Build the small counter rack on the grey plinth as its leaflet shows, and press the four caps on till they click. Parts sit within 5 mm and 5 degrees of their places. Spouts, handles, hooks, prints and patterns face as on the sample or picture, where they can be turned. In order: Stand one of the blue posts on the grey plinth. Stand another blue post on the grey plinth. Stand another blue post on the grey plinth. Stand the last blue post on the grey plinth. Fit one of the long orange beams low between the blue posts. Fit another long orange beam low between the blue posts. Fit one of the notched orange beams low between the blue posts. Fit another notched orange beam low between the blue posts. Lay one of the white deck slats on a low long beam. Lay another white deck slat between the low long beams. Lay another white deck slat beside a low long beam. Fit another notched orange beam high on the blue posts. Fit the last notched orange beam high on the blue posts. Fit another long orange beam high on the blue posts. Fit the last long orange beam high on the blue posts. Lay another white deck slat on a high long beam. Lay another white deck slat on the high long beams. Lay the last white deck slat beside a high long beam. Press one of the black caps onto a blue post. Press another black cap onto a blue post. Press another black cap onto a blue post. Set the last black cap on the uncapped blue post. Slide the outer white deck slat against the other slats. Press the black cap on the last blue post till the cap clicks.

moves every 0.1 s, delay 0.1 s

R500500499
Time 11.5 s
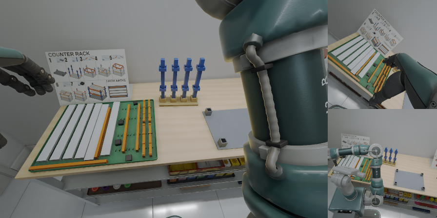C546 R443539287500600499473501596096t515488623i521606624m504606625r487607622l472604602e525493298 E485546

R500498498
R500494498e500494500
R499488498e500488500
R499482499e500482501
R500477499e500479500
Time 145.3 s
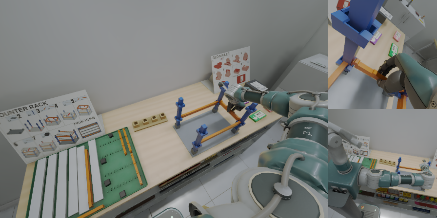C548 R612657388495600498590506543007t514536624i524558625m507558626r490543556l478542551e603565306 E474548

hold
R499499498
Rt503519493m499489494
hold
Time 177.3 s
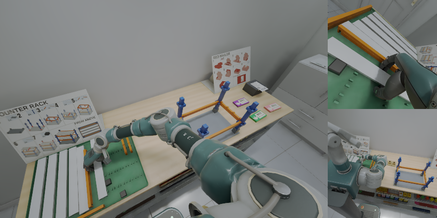C548 R417682309502600500412501453050t515514624i524579625m506579625r490541566l478539560e507594317 E474548

hold
R499499499t500504500i500496500m500496500
R498499499t500505500i500495500m500495500
Rt500505500i500495500m500495500
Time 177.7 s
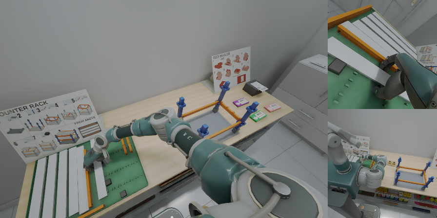C548 R417682309502600500412501453046t515516624i524577625m506577625r490541566l478539560e507594317 E474548

R498500498t500504500i500495500m500495500
Rt500504500i500495500m500495500
Ri500495500m500495500
R500500499i500498500m500499500
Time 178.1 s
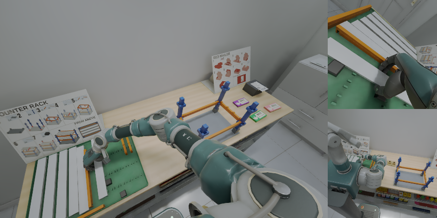C548 R416682309502600500412501453038t515519624i524572626m506572625r490541566l478539560e506594316 E474548

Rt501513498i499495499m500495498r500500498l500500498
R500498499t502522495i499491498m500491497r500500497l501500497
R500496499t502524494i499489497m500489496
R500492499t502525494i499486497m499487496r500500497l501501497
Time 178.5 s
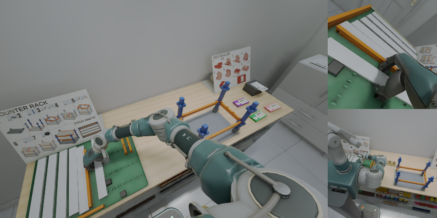C548 R416682309502600500412501453035t515521624i524571626m506571625r490541564l479539558e506594316 E474548

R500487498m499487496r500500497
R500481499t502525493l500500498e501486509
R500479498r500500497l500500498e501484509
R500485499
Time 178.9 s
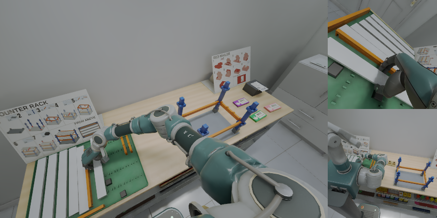C548 R416677309502600500412501453034t515521624i524570626m506570625r490541561l479540555e507591319 E474548

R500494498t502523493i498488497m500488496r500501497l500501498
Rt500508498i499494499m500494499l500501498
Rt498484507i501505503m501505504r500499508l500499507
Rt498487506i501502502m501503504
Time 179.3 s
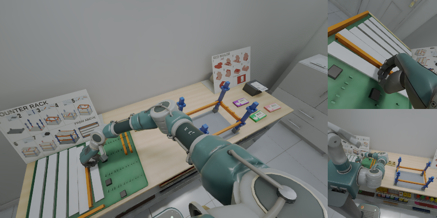C548 R416674309502600500412501453000t517546618i522556623m506556621r491541557l479541552e507588321 E474548

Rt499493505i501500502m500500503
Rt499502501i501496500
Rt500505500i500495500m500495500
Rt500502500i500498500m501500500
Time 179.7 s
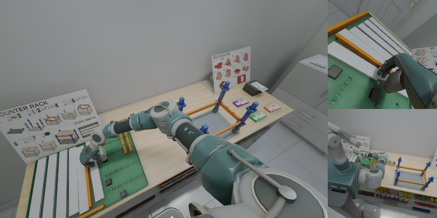C548 R416674309502600500412501453007t515535625i524557626m506558625r491540566l479539560e507588320 E474548

R497501498t500496500i500504500m500504500
R492503497500499500500i500505500
R487506495500498500500t500497500
R485509494500497500500
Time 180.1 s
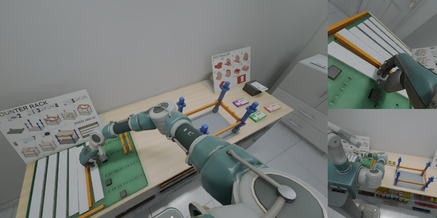C548 R414675309502600500412501452011t515534624i524559625m506560625r491540566l479539560e504590318 E474548

R489511495
R495511497
R499509499
R501507499e499510493
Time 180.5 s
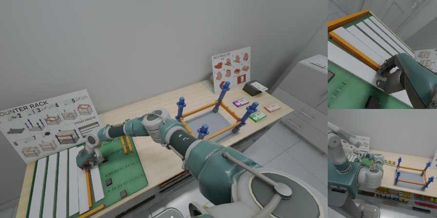C548 R410679308502600500413501450012t515534624i524560626m506560625r491540566l479539560e501593314 E474548

R502504499e502508495
R505504499e505506499
R508504499500501500500t500499500
R511504499500502500500
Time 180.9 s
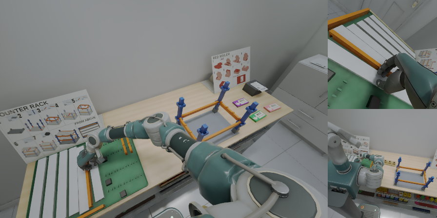C548 R411680308501600500413501450010t515535624i524560625m506560625r491540566l479539560e502596314 E474548

R513504500
R512504499500502499500t501497501
R510504499500502499500
R508504499
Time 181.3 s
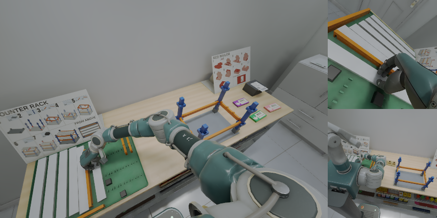C548 R414680308501600499412501452010t514535624i524560625m506560625r491540566l479539560e505595316 E474548

R506501499501501499500
R503498499t501495501i500501500m501501500
R501496499t501489501i500508500m500507500
R500493499t501482500i500513500m500512500
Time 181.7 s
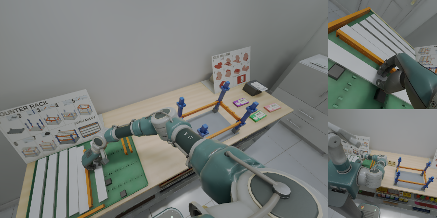C548 R416679308502600500411502454014t515532625i524561625m507561625r491540566l479539560e508594318 E474548

R500493498t500486499i500515500m500514500
R500493498t499493499m500510500
R500495498i500504500
R500496499
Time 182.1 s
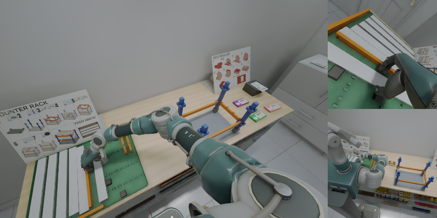C548 R416677308502600500411502454045t515517624i524577625m506576625r491540566l479539560e508592319 E474548

R500498499
R500498499
hold
hold
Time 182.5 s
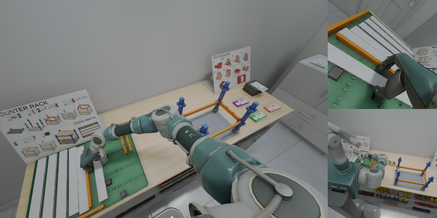C548 R416676308502600500411502454045t515517624i524577625m506577625r491540566l479539560e508592319 E474548

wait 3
R499500498
hold
hold
R500500499
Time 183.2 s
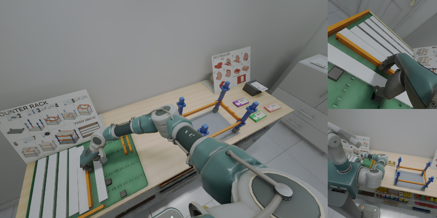C548 R416676308502600500411502454045t515517624i524577625m506577625r491540566l479539560e508592319 E474548

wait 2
R501504499
R502509500500499501500
R503512500
R502511499500499500500
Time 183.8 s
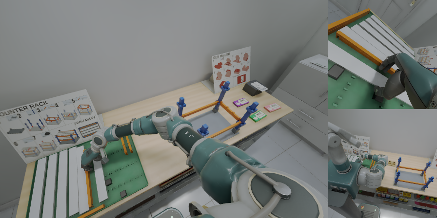C548 R417679308501600500412501453045t515517624i524577625m506577625r491540566l479539560e508595317 E474548

R500509499
R499507498
R499504499
R500502499
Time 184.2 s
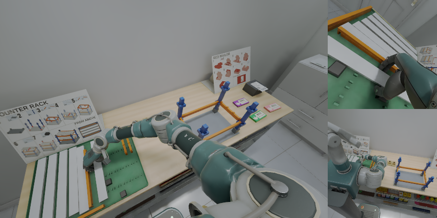C548 R417682308502600500412501452045t515517624i524577625m506577625r491540566l479539560e508597316 E474548

hold
Rt500502500i500499500m500499500
Rt500506500i500495500m500495500
Ri500495500
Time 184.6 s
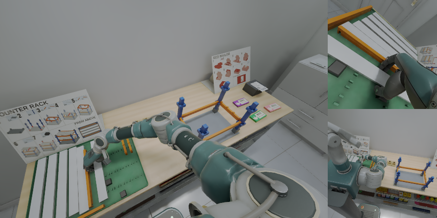C548 R417683308502600500412501452043t515518624i524576626m506576625r491540566l479539560e508597316 E474548

Ri500495500m500495500
Rt500501500i500499500m500499500
Rt501506499i500497499m500498499r499501499l500500499
Rt501512498i499495499m500495498r500500497l501500497
Rt501514497i499493499m500494498r500500497
Rr500500497l501500497
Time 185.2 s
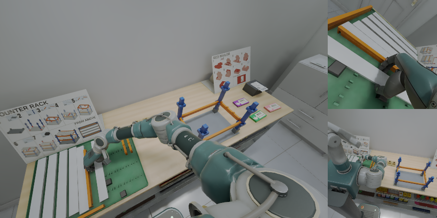C548 R417683308502600500412501452036t515521624i524572625m506572625r490540565l479539559e508597316 E474548

Rt501514497i499492498m500493498r500500497l501500497
Rr500500497
Rr500500497l500500498
hold
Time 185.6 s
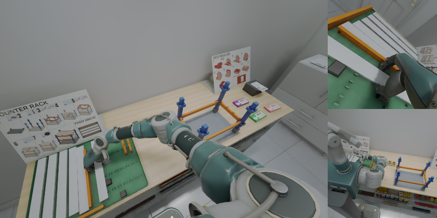C548 R417683308502600500412501452035t515522624i523572625m507572625r490540560l479539554e508597316 E474548

Rm499493498r500501497l500500498
R500498498
R500496498
R500494499r499501499l500501499
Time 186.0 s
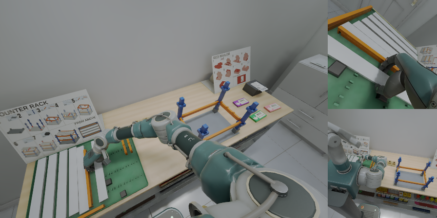C548 R417682308502600500412501452035t515522624i523572625m506572625r491541557l479539553e508597316 E474548

R500492499e500493504
R500488499e500490506
R500485499i500493499r500501499l500501499
R500488499
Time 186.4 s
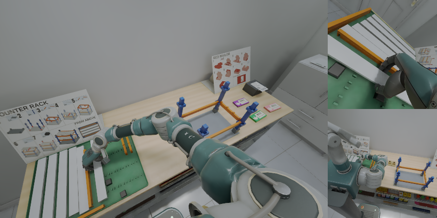C548 R417678308502600500412501452035t515522624i524572625m506572625r490541557l478541552e508593318 E474548

hold
hold
R500499498
hold
hold
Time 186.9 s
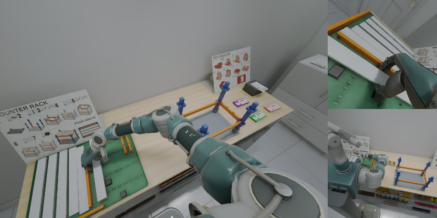C548 R417677308502600500412501452035t515522624i524572625m506572625r490542556l478541551e509592319 E474548

R501495499
R501489499
R508479502500502500500
R518469504500505500500
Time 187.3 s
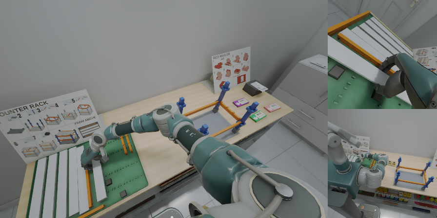C548 R417674308502600500412501453035t515522624i524572625m506572625r490542556l478541551e511590321 E474548

R531464509500508500500e534468526
R540465511500511500500e542465525
R544467513500512500500e546466521
R545467512499512500500e548470515
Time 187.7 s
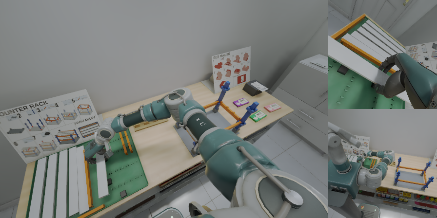C548 R428662312501600500407501462035t515522624i524572625m506572625r490542556l478541551e522579329 E474548

R545467513499512500500e550473510
R545467513499513499500e551474506
R545467513500513499500e551475502
R544467513500512499500
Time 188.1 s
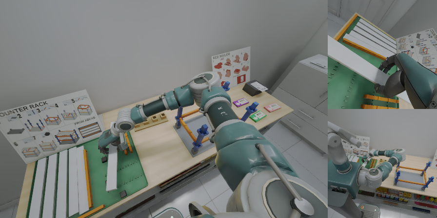C548 R446648318501600500402501479035t515522624i524572625m506572625r490542556l478541551e542567334 E474548

R544467513500512499500
R544468513500512499500
R545467513500512499500
R545467513500512500500
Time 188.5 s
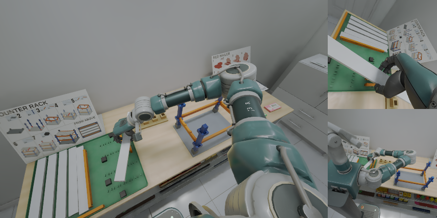C548 R466633325501600500400501499035t515522624i524572625m506572625r490542556l478541551e569557331 E474548

R544467513500513500500e550483478
R544468513500513499500
R544467513500512499500
R545467513500512499500
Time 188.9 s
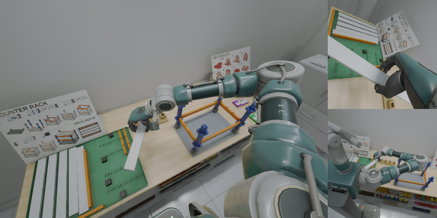C548 R484620331501600500401501517035t515522624i524572625m506572625r490542556l478541551e589552320 E474548

R542469513500512499500
R539473512500511499500
R533481510500509500500
R528490509500508500500
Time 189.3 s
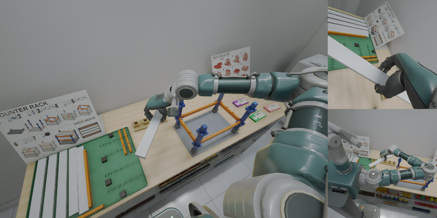C548 R501609337501600499406501533035t515522624i524572625m506572625r490542556l478541551e603551308 E474548

R529497509500509499500
R534499510500510499500t500514497r500501500l500501500
R541503512500511500500
R546507514500513500500
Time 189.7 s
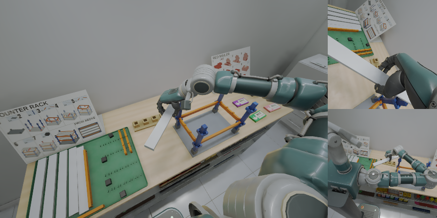C548 R514607341501600499411502545035t515522624i524572625m506572625r490542556l478542551e611553297 E474548

R550510515500514500500e519509464
R552512516500515499500e517509464
R553513516500515499500e514509466
R553512516500515499500e512507469
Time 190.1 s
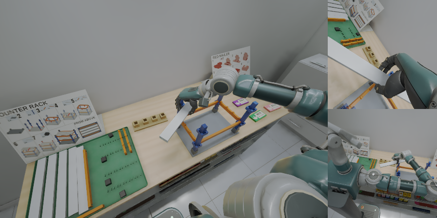C548 R535611348501600498421502562035t514522624i524572625m506572625r490543556l478542551e618556284 E474548

R552512516500515500500e510507471
R552512516500515500500
R551516516501515499500
R549522515500514499500
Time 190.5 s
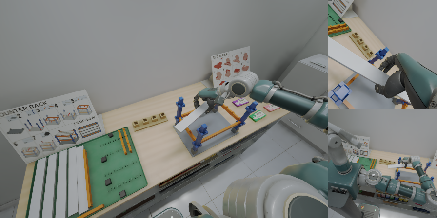C548 R553616354500600498434502575035t514522624i524572625m506572625r490543556l478542551e621558276 E474548

R543530513500512499500
R537538512500511500500
R530541508501509500500e499503502
R524538504501507499500
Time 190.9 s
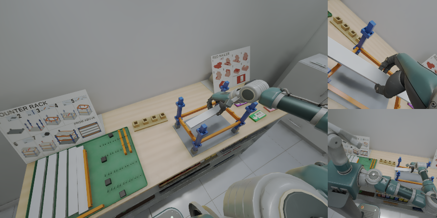C548 R573630361500600497450503587035t514522624i524572625m506572625r490543556l478542551e622558273 E474548

R516532497501504499500
R510529491
R505523489
R503517490500500500500
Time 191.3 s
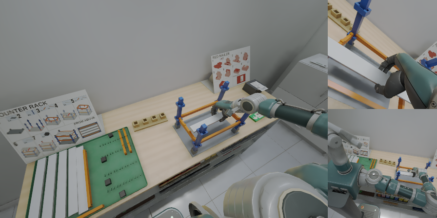C548 R580644360501600498454502589035t514522624i524572625m506572625r490543556l478542551e622558273 E474548

R501509493
hold
hold
hold
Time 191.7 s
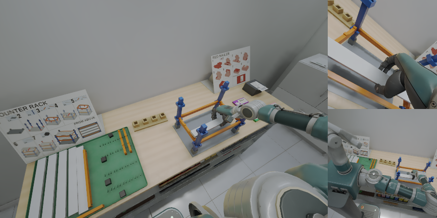C548 R581647358501600498454502589035t514522624i524572625m506572625r490543556l478542551e622557273 E474548

hold
Rt502514497i498492498
R497499499
hold
hold
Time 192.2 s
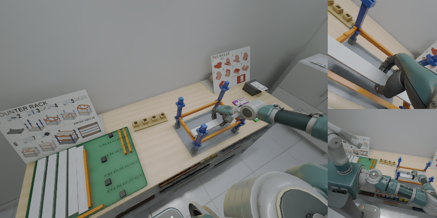C548 R581647358501600498454502589035t515522624i523572625m506572625r490543556l478542551e622557273 E474548

R498499498
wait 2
R497502498500500499500
R496505496501500498500
R495508496501500498500
